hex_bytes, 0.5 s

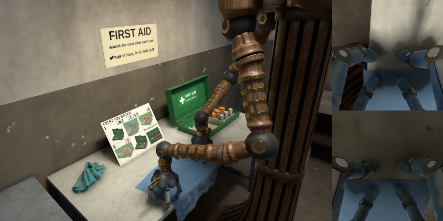R 187 854 1202, 4 100 6, 19 5 -98, 55, tips 0 -37 179, 37 0 179, 0 38 179, -38 0 179. L -47 854 858, -4 100 -6, -98 -5 -19, 55, tips 0 37 179, 38 0 179, 0 -37 179, -38 0 178. Base. Camera 1678, -2 40 92, 100 5 0

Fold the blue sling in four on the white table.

802804832800800800B7F8008008008008008008008008008008008007F8800822800800800B81800800800800800800800800800800800800800800800
